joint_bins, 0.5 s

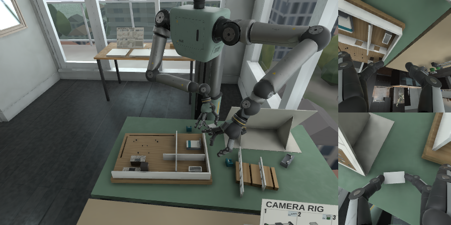R joints 29 3 -113 100 1 -66 145, 156 223 36, 23 48 -85, 90 -44 0, 42, tips 0 -31 145, 23 99 133, 0 28 146, -23 103 129. L joints 2 98 -34 115 -24 0 -10, 476 429 217, 49 -27 -83, 49 87 0, 48, tips 0 34 145, 23 -99 133, 0 -32 146, -23 -100 131. Torso joints 930. Base. Camera 1057 698 868, -59 -55 -59, -67 74 -3

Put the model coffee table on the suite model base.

104 161 204 169 81 108 110 55 128 128 128 128 128 128 128 128 128 128 128 128 128 128 128 128 128 128 128 98 128 128 128 128 128 128 128 128 128 128 128 128 128 128 128 128
